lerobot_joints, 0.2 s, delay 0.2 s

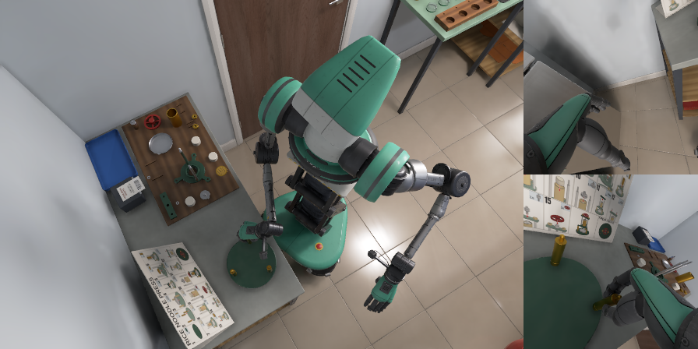R joints 12 5 -45 93 -26 -105 97, 390 -77 85, 0 0 -100, 51 -86 0, 12, tips 14 34 124, 24 59 125, 7 63 125, -10 43 56, -22 41 51. L joints -61 34 34 126 41 -41 10, 234 441 119, -1 0 -100, -98 -17 1, 96, tips 15 12 123, 21 -106 124, 4 -106 125, -13 -107 122, -28 -104 102. Torso joints 439. Base. Camera 558 248 1609, -26 -29 -92, -65 76 -5
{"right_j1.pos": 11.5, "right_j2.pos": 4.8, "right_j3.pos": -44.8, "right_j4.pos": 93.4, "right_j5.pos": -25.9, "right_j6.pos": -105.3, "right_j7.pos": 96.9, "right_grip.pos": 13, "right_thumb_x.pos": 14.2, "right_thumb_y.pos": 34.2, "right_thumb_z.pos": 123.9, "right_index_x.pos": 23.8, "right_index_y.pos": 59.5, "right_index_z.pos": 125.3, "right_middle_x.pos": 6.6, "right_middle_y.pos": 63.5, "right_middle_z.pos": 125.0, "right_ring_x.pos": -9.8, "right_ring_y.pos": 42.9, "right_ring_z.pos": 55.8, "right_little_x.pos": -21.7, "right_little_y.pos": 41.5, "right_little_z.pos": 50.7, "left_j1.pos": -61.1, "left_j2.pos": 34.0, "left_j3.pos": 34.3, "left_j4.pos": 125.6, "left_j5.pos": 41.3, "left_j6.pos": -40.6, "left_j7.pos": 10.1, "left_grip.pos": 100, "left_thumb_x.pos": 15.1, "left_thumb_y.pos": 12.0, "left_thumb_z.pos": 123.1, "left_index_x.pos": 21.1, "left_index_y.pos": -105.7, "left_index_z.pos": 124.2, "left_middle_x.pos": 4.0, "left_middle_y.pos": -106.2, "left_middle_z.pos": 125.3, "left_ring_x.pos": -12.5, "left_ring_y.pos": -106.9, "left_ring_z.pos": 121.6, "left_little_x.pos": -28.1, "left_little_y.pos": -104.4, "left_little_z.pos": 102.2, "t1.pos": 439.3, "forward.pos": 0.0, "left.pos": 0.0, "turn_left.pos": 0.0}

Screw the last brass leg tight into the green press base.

{"right_j1.pos": 10.8, "right_j2.pos": 17.0, "right_j3.pos": -49.6, "right_j4.pos": 103.0, "right_j5.pos": -18.0, "right_j6.pos": -92.5, "right_j7.pos": 81.2, "right_grip.pos": 18, "right_thumb_x.pos": 14.0, "right_thumb_y.pos": 31.1, "right_thumb_z.pos": 123.6, "right_index_x.pos": 24.0, "right_index_y.pos": 62.4, "right_index_z.pos": 125.1, "right_middle_x.pos": 6.6, "right_middle_y.pos": 66.3, "right_middle_z.pos": 124.7, "right_ring_x.pos": -10.2, "right_ring_y.pos": 42.3, "right_ring_z.pos": 56.1, "right_little_x.pos": -21.1, "right_little_y.pos": 41.1, "right_little_z.pos": 51.0, "left_j1.pos": -61.0, "left_j2.pos": 33.9, "left_j3.pos": 34.3, "left_j4.pos": 125.8, "left_j5.pos": 41.0, "left_j6.pos": -40.7, "left_j7.pos": 10.2, "left_grip.pos": 100, "left_thumb_x.pos": 15.1, "left_thumb_y.pos": 12.0, "left_thumb_z.pos": 123.1, "left_index_x.pos": 21.1, "left_index_y.pos": -105.7, "left_index_z.pos": 124.2, "left_middle_x.pos": 4.0, "left_middle_y.pos": -106.2, "left_middle_z.pos": 125.3, "left_ring_x.pos": -12.5, "left_ring_y.pos": -106.9, "left_ring_z.pos": 121.6, "left_little_x.pos": -28.1, "left_little_y.pos": -104.4, "left_little_z.pos": 102.2, "t1.pos": 439.4, "forward.pos": 0.0, "left.pos": 0.1, "turn_left.pos": 0.0}
